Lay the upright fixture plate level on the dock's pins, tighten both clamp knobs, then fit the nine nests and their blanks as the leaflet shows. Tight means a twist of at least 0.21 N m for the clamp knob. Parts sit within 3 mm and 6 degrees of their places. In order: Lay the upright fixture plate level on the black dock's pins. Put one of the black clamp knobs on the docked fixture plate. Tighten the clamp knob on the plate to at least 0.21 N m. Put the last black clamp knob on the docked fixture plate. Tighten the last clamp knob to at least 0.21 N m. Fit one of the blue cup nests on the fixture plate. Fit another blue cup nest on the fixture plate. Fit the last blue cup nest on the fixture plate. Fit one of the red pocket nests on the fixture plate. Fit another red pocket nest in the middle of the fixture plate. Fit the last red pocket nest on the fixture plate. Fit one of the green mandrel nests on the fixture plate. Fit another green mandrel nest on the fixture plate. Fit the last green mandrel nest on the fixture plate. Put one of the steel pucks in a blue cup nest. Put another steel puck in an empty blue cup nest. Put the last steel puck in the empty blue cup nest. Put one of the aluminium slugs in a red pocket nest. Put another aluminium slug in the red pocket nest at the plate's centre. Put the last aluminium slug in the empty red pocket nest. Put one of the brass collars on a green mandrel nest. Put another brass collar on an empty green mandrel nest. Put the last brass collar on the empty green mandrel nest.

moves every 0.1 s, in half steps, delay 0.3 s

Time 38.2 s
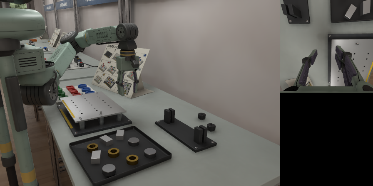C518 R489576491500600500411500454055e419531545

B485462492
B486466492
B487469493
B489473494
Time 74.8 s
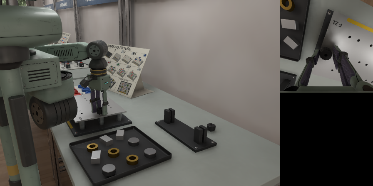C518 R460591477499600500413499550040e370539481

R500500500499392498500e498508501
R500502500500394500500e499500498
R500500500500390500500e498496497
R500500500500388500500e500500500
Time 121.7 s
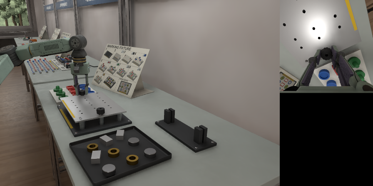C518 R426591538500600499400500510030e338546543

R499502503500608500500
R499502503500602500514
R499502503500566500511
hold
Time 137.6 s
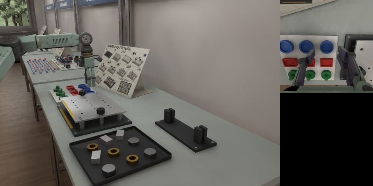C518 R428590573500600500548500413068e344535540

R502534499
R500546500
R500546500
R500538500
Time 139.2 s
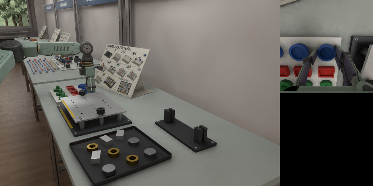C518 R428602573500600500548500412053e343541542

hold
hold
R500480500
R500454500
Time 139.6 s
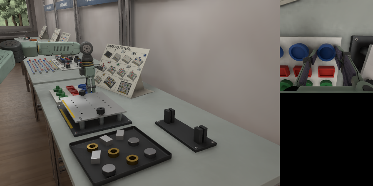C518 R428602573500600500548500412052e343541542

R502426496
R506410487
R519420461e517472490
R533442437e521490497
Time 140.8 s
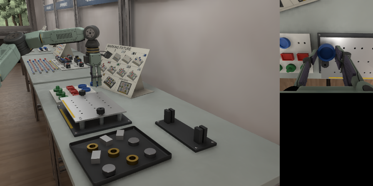C518 R445580540500600500548500413052e356533539

R543516415
R537530428
R521536457
R507534484
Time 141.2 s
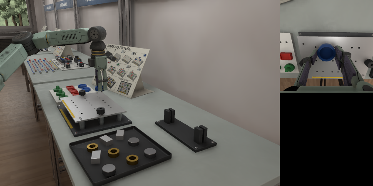C518 R455581521500600500548500413052e366531537

R499522498
hold
hold
hold
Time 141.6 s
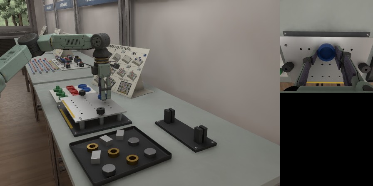C518 R457588515500600500548500412052e370533538

hold
hold
R499498503
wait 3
R500502500
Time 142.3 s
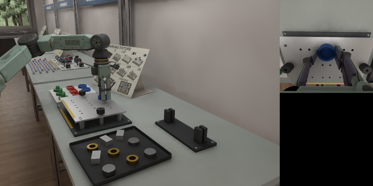C518 R457588516500600500548500412052e370533538

R499506498
R499510498
R500510500
R500510500
R500510500
R500510500
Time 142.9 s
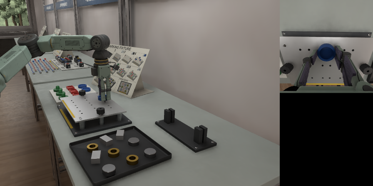C518 R457589516500600500548500413052e370534538

R500510500
R500508500
hold
hold
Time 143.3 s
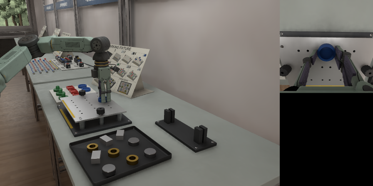C518 R457591515500600500548500412052e370535538

R500500500
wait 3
R500500500500500500514
R500500500500500500511
hold
hold
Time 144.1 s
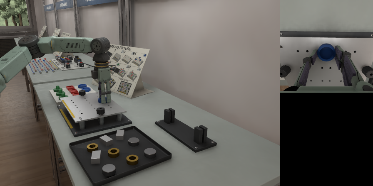C518 R457592515500600500548500413052e370535538

hold
hold
R500492500
R500472500e505508501
R495452512e502510503
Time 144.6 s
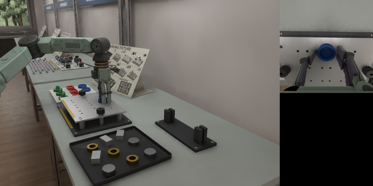C518 R457592515500600500548500413063e370535538

R482446536e484502505
R469452562501500502505
R458474580
R454492592
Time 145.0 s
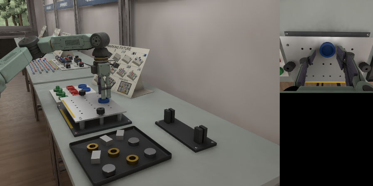C518 R456585517500600500548500412063e370536539

R450502596500500500500
R450502596
R452500593
R451500595
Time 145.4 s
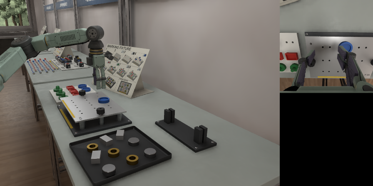C518 R447580535500600500548500412068e361536540

R450500594
R452502593
R452502593
R450500596
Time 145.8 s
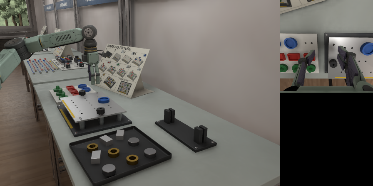C518 R437580556500600499548500412068e351538542

R452500593
R455508586
R461528576
R471544558
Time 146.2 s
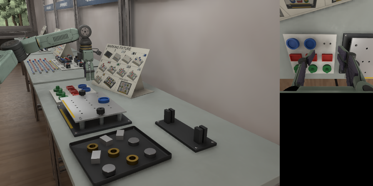C518 R426580576500600499548499412068e346540542

R485546530
R497532506
R502516499
hold
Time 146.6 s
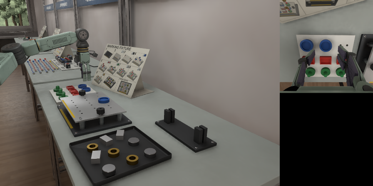C518 R419587591500600499548499412068e345544543

hold
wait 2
R500516500
R500534500
R502546499
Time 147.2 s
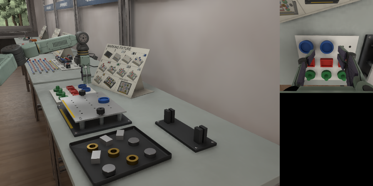C518 R419590591500600500548500412068e344546544

R502546499
R500538500
R500530500
hold
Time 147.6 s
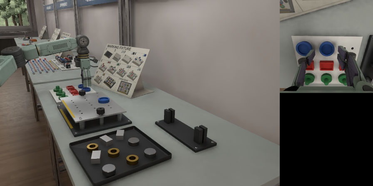C518 R419596591500600500548500412068e343549544

R500504500
hold
R500500500500500500474
hold
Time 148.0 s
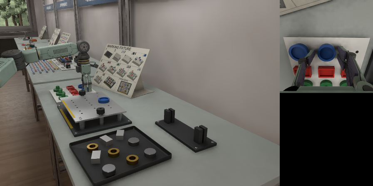C518 R419602591500600500548500412068e342552545

hold
hold
hold
hold
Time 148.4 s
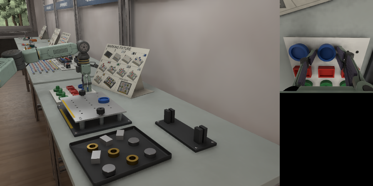C518 R419602591500600500548500412058e342552545

hold
hold
hold
hold
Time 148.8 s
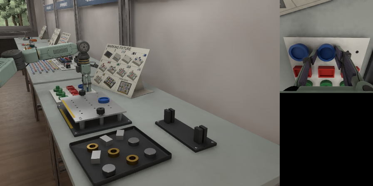C518 R419602591500600500548500412052e342552545

R500476500
R499448498
R500422493
R506410483
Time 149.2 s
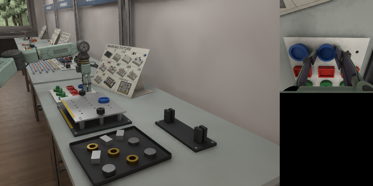C518 R419602591500600500548500412052e342552545

R518420452
R526448422
R532476405
R534494399e495498499
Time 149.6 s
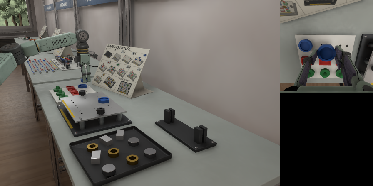C518 R420585588500600500548500412052e344544543

R536500396
R535502394
R535500394
R536500396
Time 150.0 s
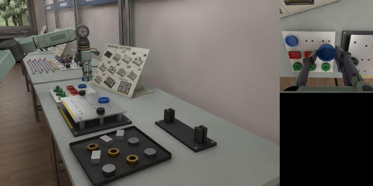C518 R427580568500600501548501412052e343540542

R537502393
R535502394
R535500394
R535500397
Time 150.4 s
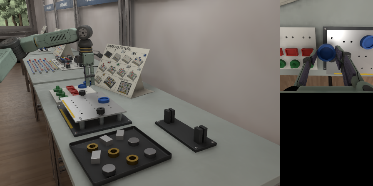C518 R434580545500600501548501412052e345538541

R535500397
R535500397
R535500394
R534502399e565504492
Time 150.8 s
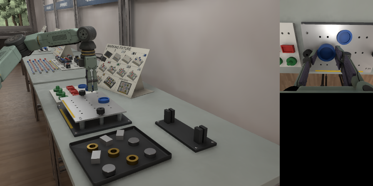C518 R441580522499600501548501412052e353534540

R532516405e571526498
R527530419e561524497
R517538450
R506536483
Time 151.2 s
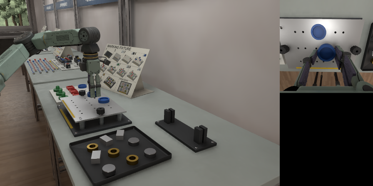C518 R450581497499600500548501412052e370533537

R501524497
hold
hold
hold
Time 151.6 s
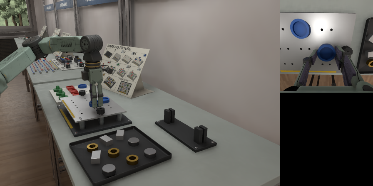C518 R452588491499600500548500412052e375536537

R499502503
R498506501
R500508500
R500510500
R500510500
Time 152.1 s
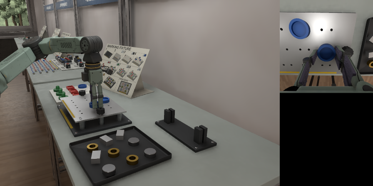C518 R452588491500600500548500412052e375536537

R500510500
R500508500
R500508500
R500506500
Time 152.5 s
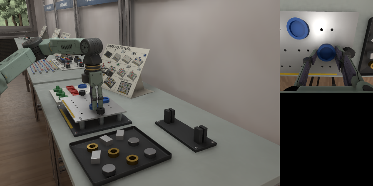C518 R452591491500600500548500412052e375537538

R500504500
hold
hold
R500502500500500500514
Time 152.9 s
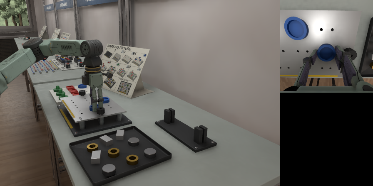C518 R452592491500600500548500412052e375538538

R500502500500500500511
hold
hold
R500486500
R500464500
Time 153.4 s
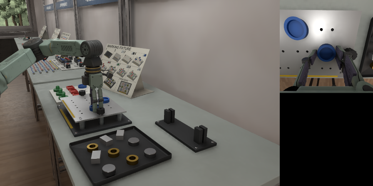C518 R452593491499600500548500412063e375538538

R494446517
R482442545
R472456574500500500505
R465478595
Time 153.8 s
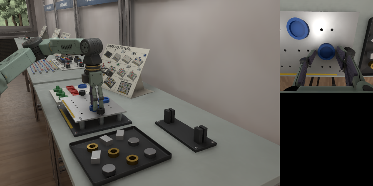C518 R452587491500600500548500412063e374535537

R463496603
R462502606
R461502604
R462500606e448524510
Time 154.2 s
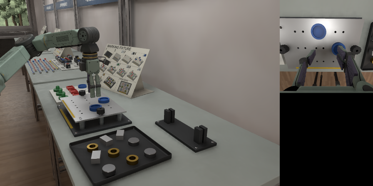C518 R445580508500600500548500412068e361536540

R462500606
R462502606
R461502604
R461500604e464488493
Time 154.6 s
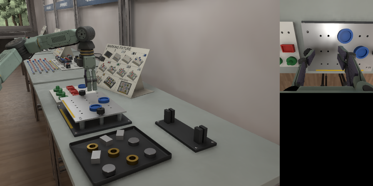C518 R437580531500600499548499412068e349541542

R463500603e469480490
R462498606
R464500604
R464502602
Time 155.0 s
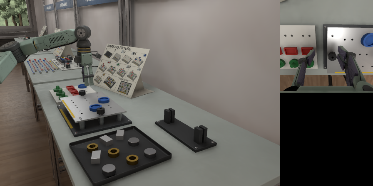C518 R429580553500600499548500412068e341540542

R463500603
R463500603
R464500604
R464502604
